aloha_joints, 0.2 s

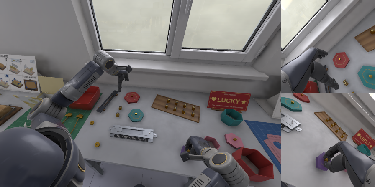R joints -94 46 105 127 -17 -80 -46, 388 -105 45, 2 5 -100, 97 25 3, 5, tips 15 35 124, 25 55 126, 6 56 125, -10 42 57, -22 41 52. L joints 61 75 -63 91 57 -83 26, 558 347 199, 0 0 -100, -99 -10 0, 96, tips 15 12 123, 21 -106 124, 4 -106 125, -13 -107 122, -28 -104 102. Torso joints 498. Base. Camera 110 35 606, 68 30 -67, 40 -92 0
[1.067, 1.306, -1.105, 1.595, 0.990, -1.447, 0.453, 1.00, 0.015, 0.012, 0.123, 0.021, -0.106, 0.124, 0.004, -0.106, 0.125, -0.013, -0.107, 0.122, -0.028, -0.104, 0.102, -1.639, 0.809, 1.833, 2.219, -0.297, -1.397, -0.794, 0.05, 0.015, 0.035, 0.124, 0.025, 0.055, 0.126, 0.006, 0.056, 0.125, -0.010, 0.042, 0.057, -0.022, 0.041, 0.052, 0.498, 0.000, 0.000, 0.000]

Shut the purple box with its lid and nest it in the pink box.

[1.067, 1.306, -1.105, 1.595, 0.990, -1.447, 0.453, 1.00, 0.015, 0.012, 0.123, 0.021, -0.106, 0.124, 0.004, -0.106, 0.125, -0.013, -0.107, 0.122, -0.028, -0.104, 0.102, -1.640, 0.810, 1.833, 2.219, -0.298, -1.396, -0.794, 0.00, 0.017, 0.044, 0.122, 0.023, 0.049, 0.124, 0.006, 0.053, 0.124, -0.010, 0.042, 0.057, -0.022, 0.041, 0.052, 0.498, 0.000, 0.000, 0.000]
